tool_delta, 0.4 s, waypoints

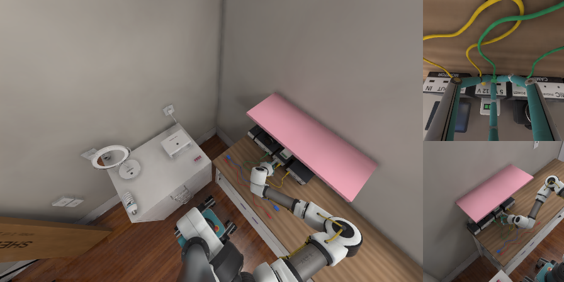R 426 959 319, 60 67 44, -29 -33 90, 14, tips 0 -12 199, 10 10 198, -12 7 200. Base. Camera 1759, 0 88 47, 100 0 0

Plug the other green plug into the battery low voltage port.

R500505503500500498486t500512496i490485494m500500500 B500500500
